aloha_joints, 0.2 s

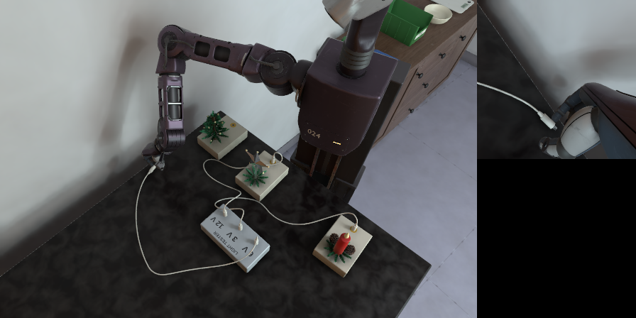R joints 57 91 -104 113 35 -66 136, 277 -486 1051, 2 7 -100, 7 -100 -7, 15, tips 13 20 104, 13 59 105, 6 37 62, -8 34 55, -18 33 50. Torso joints 926. Base. Camera 735 93 2071, -50 -28 -82, -50 87 0
[0.988, 1.596, -1.811, 1.979, 0.612, -1.160, 2.368, 0.19, 0.013, 0.020, 0.104, 0.013, 0.059, 0.105, 0.006, 0.037, 0.062, -0.008, 0.034, 0.055, -0.018, 0.033, 0.050, 0.926, 0.000, 0.000, 0.000]

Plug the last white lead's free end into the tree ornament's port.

[0.971, 1.572, -1.814, 1.907, 0.646, -1.211, 2.356, 0.19, 0.013, 0.020, 0.104, 0.013, 0.059, 0.105, 0.006, 0.037, 0.062, -0.008, 0.034, 0.055, -0.018, 0.033, 0.050, 0.926, 0.000, 0.000, 0.000]
